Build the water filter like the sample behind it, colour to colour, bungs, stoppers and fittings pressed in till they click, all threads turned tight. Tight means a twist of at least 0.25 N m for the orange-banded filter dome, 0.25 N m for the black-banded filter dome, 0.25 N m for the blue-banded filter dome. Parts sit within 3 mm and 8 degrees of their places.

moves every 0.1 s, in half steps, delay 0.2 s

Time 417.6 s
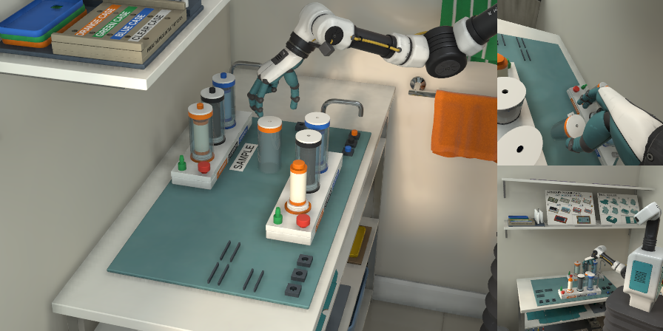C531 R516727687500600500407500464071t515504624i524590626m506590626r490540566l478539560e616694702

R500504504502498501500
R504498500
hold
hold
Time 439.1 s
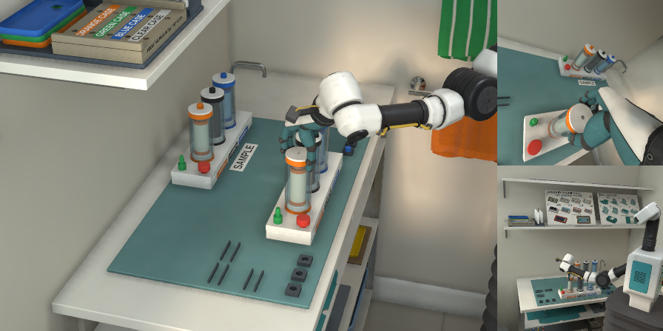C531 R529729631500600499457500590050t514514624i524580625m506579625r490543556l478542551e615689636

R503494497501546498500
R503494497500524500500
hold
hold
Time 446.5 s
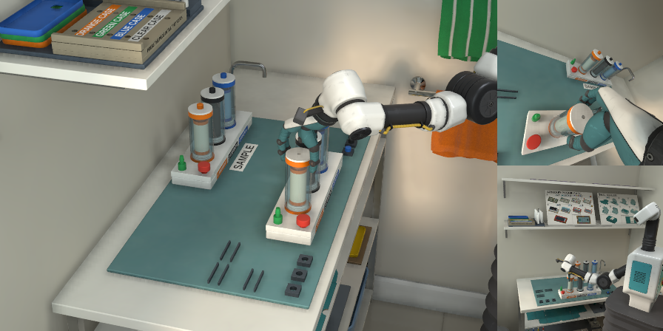C531 R529729631501600499420501561061t514508624i524585626m507585626r490540563l478540556e624700641

R503496499502390501500l500500502
R503496499500390500500
R503496499500388500500
R503496499500388500500l501499501
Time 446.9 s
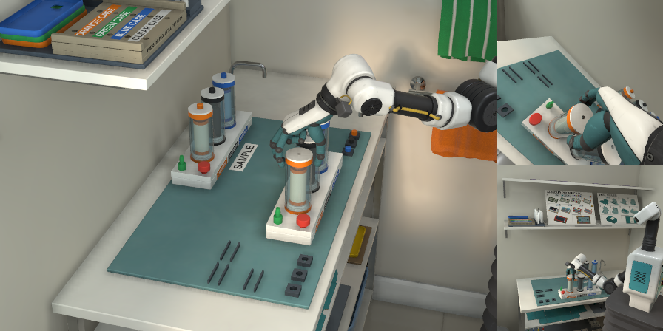C531 R529729631500600500401500490061t515509624i524584626m506584625r490540566l478540558e626706654

R503496499500390500500
R503496499499390497500
R503496499499390497500
R503494499498390499500
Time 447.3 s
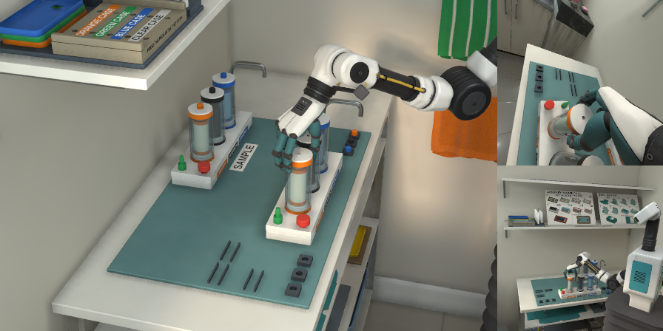C531 R529729631499600501435500424061t515509624i524584626m506584625r490540566l479539560e616701666

R503494499498404499500
R503494499498430499500
R503494499500446500500
R504496500500454500500
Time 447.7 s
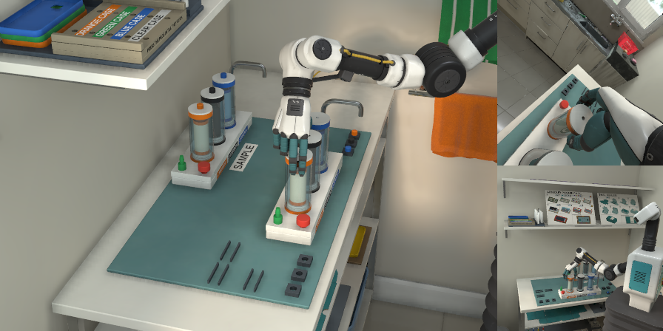C531 R529729631500600500499500400061t515509624i524584626m506584625r490540566l479539560e603686665

R504494500500456500500
R504496500500468500500
hold
R504496500
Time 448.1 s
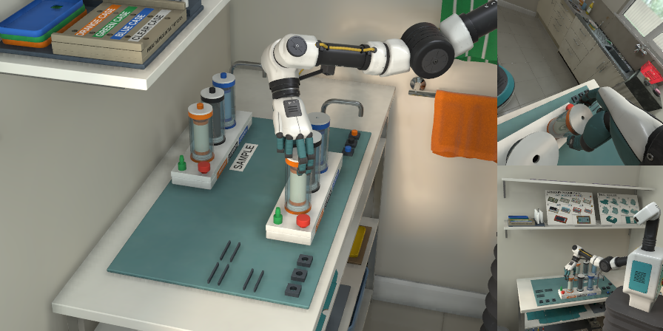C531 R529729631500600499527499404061t515509624i524584626m506584625r490540566l479539560e597676661

hold
hold
R504496500502504501500t500509500i500491500m500491500
R504496500502510501500t500512500i500489500m500488500
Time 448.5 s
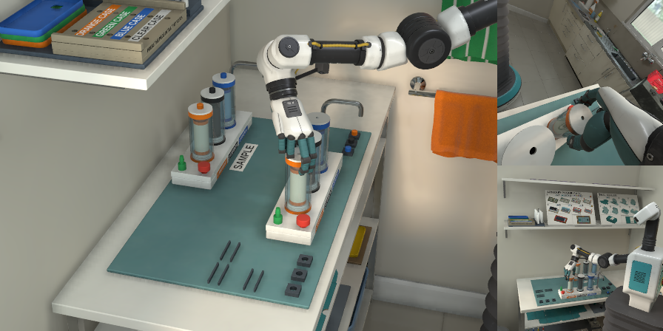C531 R529729631500600499533499406061t515509624i524584626m506584625r490540566l479539560e596672660

R504496500500526500500i500488500m500488500
R504496500500542500500t501504500i499498500m500499500
R504496502500552500500t503516498i498494499m500496498r500501498l500501498
R504498502500566500500t504526495i498489497m499491496r500500497l501500497
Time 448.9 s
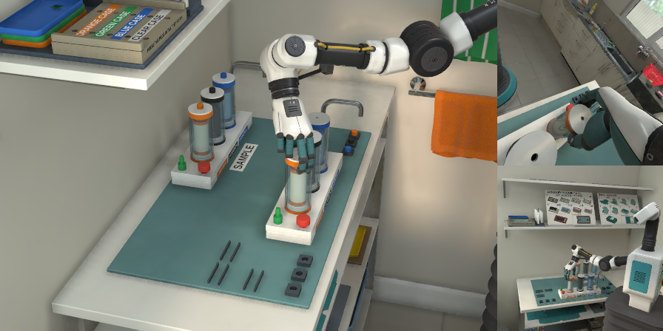C531 R529729631500600500518500402052t514511625i525578626m507578626r490540566l479539560e600681663

R504498500500584500500t504529494i498486497m499488496
R505496498500600500500t503529494i498483497m500485497r500500497l501500497
R506496496500610500500m500485497r500500497
R504496495500616500500t503527494l500500498
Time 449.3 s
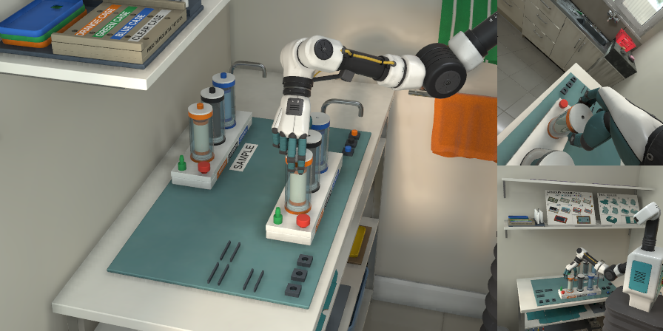C531 R529729632500600500465501406050t514514624i524580625m506579625r490540563l479539557e611697667

R503496497499620502500t504528494r500500497l500500498
R503496497499622502500
R503496497500622500500t505528494r500501497l500501498
R503496497501622498500
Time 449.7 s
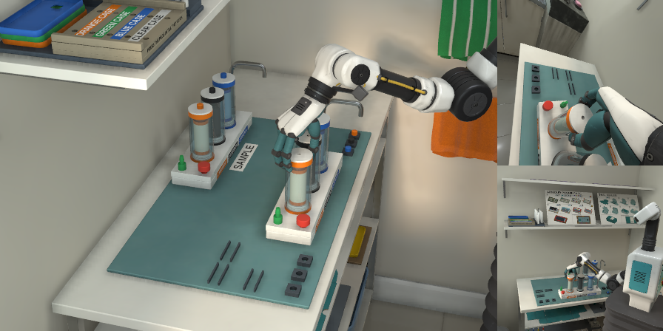C531 R529729631500600499408500461050t513514624i524580625m506579625r491540559l479540554e624706658

R503496497503622499500
R503496497503620499500m500485496r499501498l500501498
R504496495502620501500
R504496495502614501500
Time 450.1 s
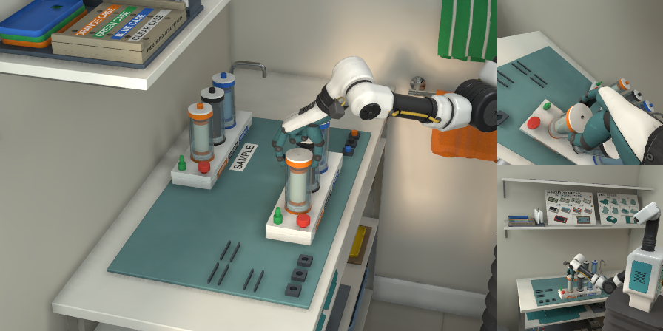C531 R529729632501600499409501542050t515514625i524580625m506579625r490541557l479541552e626702644

R502496496503602499500t502528494r500502499l500501499
R502496496501590498500
R502496496501578498500
R503496497501564498500
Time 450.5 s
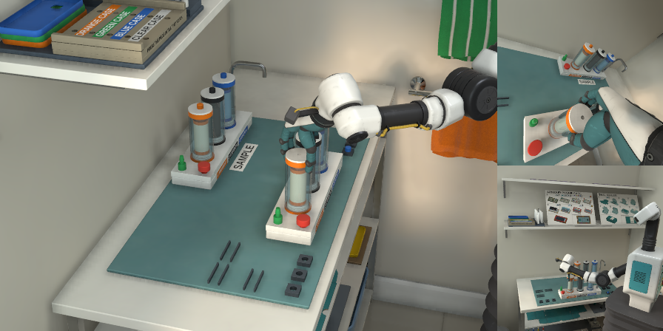C531 R529729631499600499458500591050t514514624i524579625m506579625r490543556l478542551e615688636

R503496497501544498500
R503496497501524498500
hold
hold
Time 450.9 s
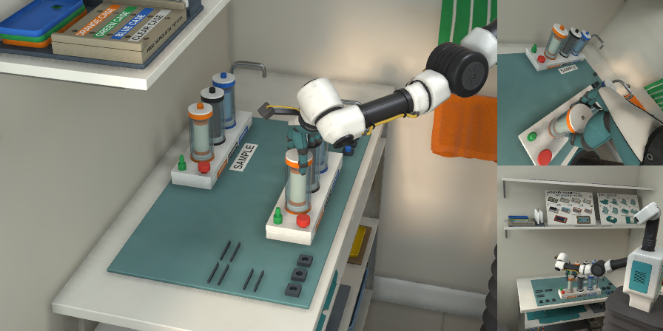C531 R529730631500600500490500600050t513514624i524579626m506579625r490543556l478542551e607675633

hold
R503494497500498500500t503517498i499490499m500491498
R503494497500496500500t501503500i500498500m500498500
R503496497501492498500t500498500i500502500m500502500
R503496497501486498500t500496500i500504500m500504500
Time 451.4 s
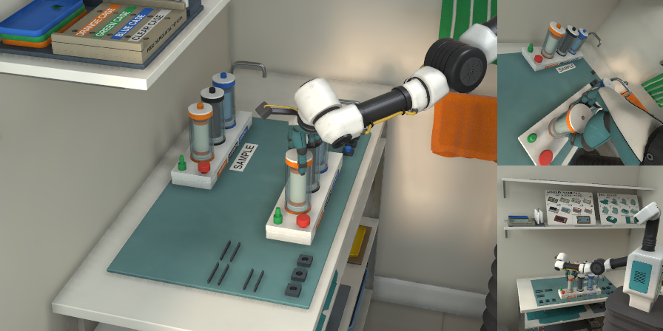C531 R529729631499600500491500600051t513514624i524580626m506579625r490543556l478542551e607675633

R503496497501464498500t500494500i500505500m500505500r500499501l500499501
R505496498500442500500t501496500i500505500m501505500r500499502
R506496501500424500500t501498500i500501500r500498506l501498505
R504496500500410500500t501501500m501500500r500499505l501499504
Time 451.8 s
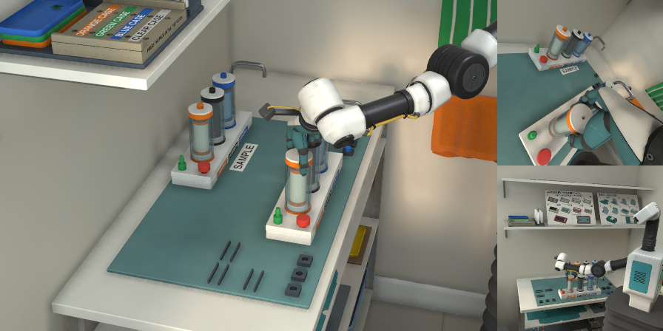C531 R529729631500600500474500597060t513509625i524584626m505584625r490542556l478542551e613685635

R503496499500398500500t501501500r500499503l501498506
R503496499502392501500r500498503l500499504
R502494501501392503500r500498503l500499504
R502494501499392502500r500499503l500500502
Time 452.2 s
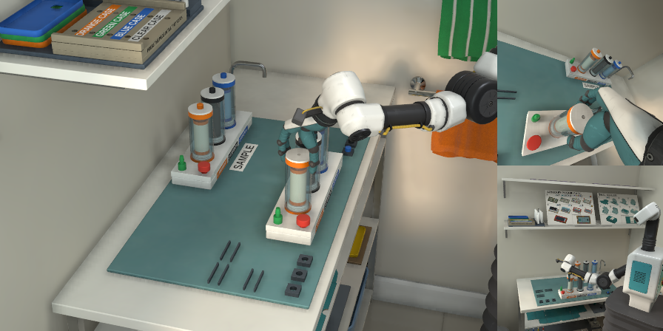C531 R529730631501600500422501562061t514509625i524585626m507585625r490541561l479539556e624700641

R503496499500390500500
R503496499500390500500r500501501
R503496499500390500500r500501501
R503496499500390500500r500501501
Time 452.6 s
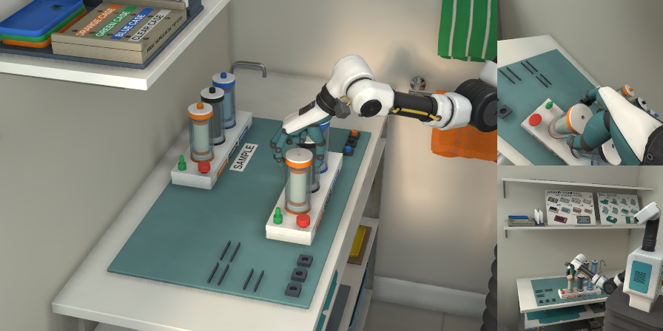C531 R529729631501600500400501492061t515509625i524585626m507585625r490539564l478539559e626706653

R503496499500390500500
R503496499498390499500r500500501
R503496499498390499500
R503496499499390497500
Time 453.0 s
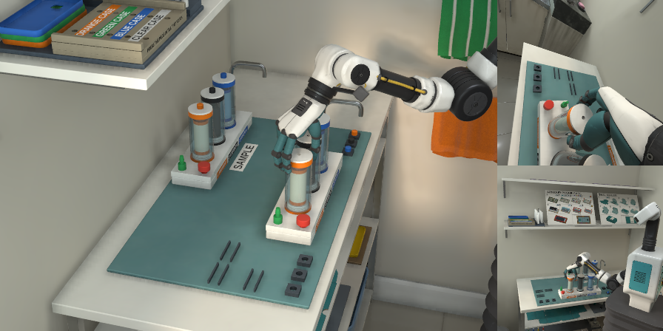C531 R529730631500600501432500426061t515509625i524585626m507585625r490540565l478539559e617702666

R503494499499402497500
R503492499498424499500
R503494499500442500500
R504496500502450501500
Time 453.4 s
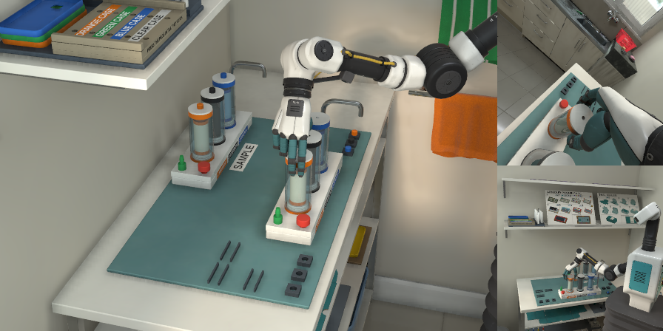C531 R529730631500600500496500400061t515509625i524585626m507585625r490540566l478539559e603687665

R504496500500454500500
R504496500500470500500
R504494500
hold
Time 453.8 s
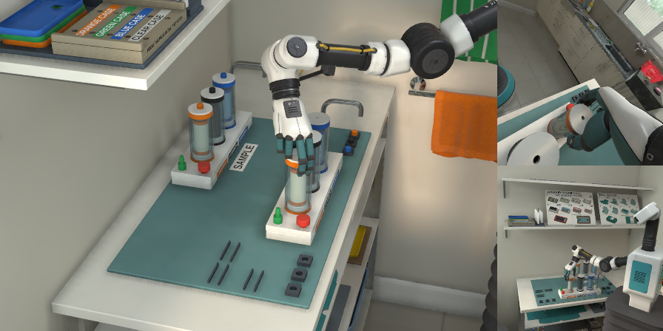C531 R529730631500600500526500404061t515509625i524585626m507585625r490540566l478539559e597676661

hold
Rm500499500
R504496500500504500500t500511500i500489500m500488500
R503496499500510500500
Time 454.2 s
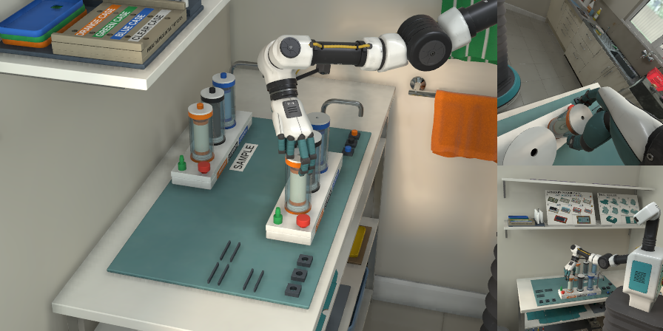C531 R529729631500600500531500405061t515509625i524585626m507585625r490540566l478539559e596673660

R503496499500526500500t500511500i500488500m500488500
R504496500499544502500t501505500i499498500m500498499
R504496500499556502500t501516498i498494499m499494498r500500498l501500498
R504498502500574500500t503527495i498490498m499489496r500500497
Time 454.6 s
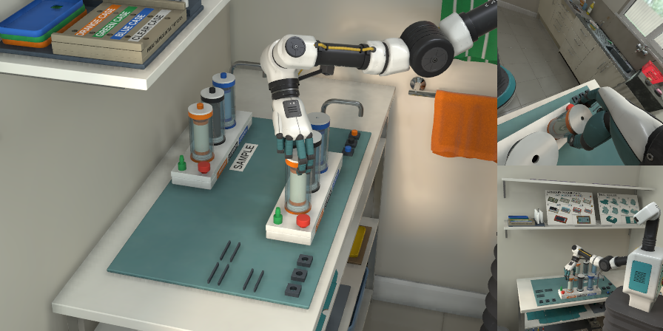C531 R529729631500600500515500401052t514511625i525578626m507578627r490540566l478539559e600682663

R503498499500592500500t503529494i499487497m499486496l501500497
R503496497500608500500t503530494i499484497m499484496r500500497
R503496497500614500500t502528494r500500497l501500497
R503496497500620500500m500483495r500500497
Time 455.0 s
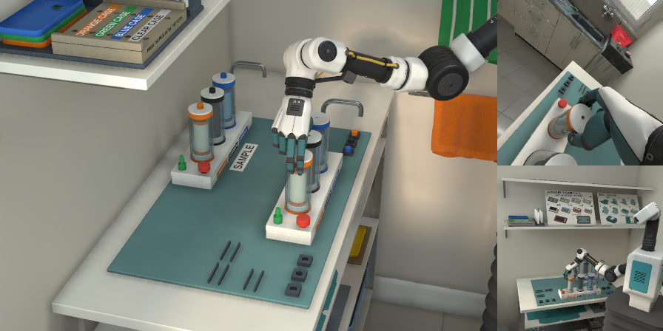C531 R529730631500600500458500409050t514514625i524579626m506579626r490540563l479539556e613698667

R503496497500622500500r500500497l500500498
R503496499500620500500r500500497l500500498
R504496500502618501500
R505496498502596501500
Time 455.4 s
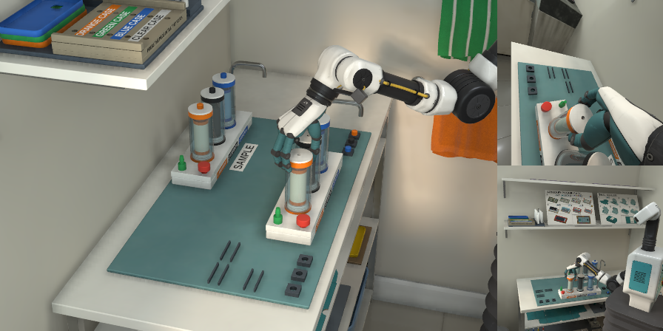C531 R529730631501600499405500469050t514514625i525578626m507579626r491540559l479539554e625706657

R503496497502564501500t504528494r499501498l500501499
R503496497502542501500
R505496498503534499500
R503496497501532498500r500501499l500501499
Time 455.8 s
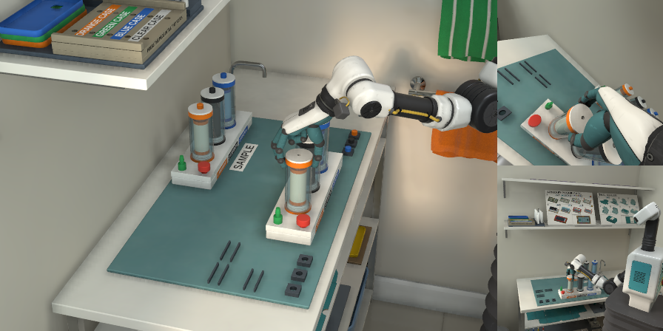C531 R529730631500600499402500519050t514514625i525578626m507579626r490540557l479540552e627705647

R503496497500532500500
R503496497500532500500
R503494497500532500500r500502499l500501499
R503496497501534498500
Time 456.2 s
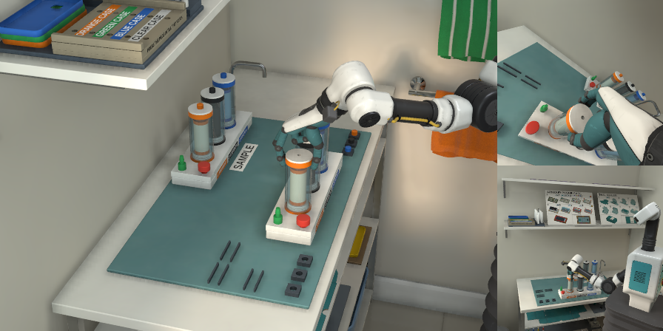C531 R529730631500600499409500541050t515514625i525579626m507579626r490541557l478541551e626702643

R503496497503534499500
R503496497502534501500
R503496497500532500500
R505494498500532500500
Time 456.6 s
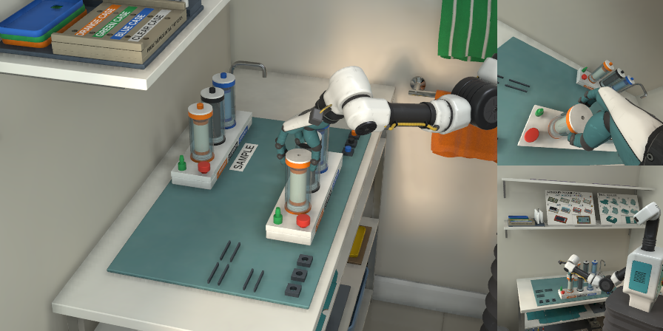C531 R529730631500600500420500560050t515514625i525578626m507579626r490543556l478542551e624699640

R505496498500532500500
R505496498500534500500
R505496498500534500500
R505496498501528498500t507528494
